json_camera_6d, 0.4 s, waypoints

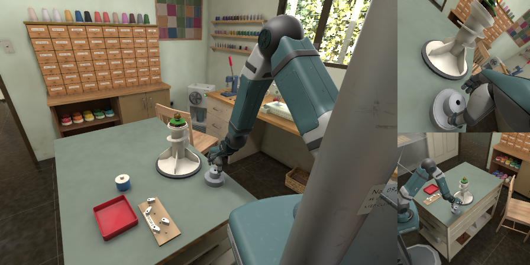R 74 159 907, -2 89 46, -38 -44 82, 65, tips 15 7 125, 22 86 125, 4 87 125. Base. Camera 635, 2 -89 -46
{"arm": {"position": [0.074, 0.159, 0.907], "rotation": [-0.925, 0.158, -0.345, -0.378, -0.436, 0.816], "gripper": 0.065, "thumb": [0.015, 0.007, 0.125], "index": [0.022, 0.086, 0.125], "middle": [0.004, 0.087, 0.125]}, "base": [0.000, 0.000, 0.000]}

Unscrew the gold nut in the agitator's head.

{"arm": {"position": [0.075, 0.137, 0.895], "rotation": [-0.926, 0.158, -0.343, -0.378, -0.435, 0.817], "gripper": 0.065, "thumb": [0.015, 0.006, 0.125], "index": [0.022, 0.087, 0.125], "middle": [0.004, 0.088, 0.125]}, "base": [0.000, 0.000, 0.000]}
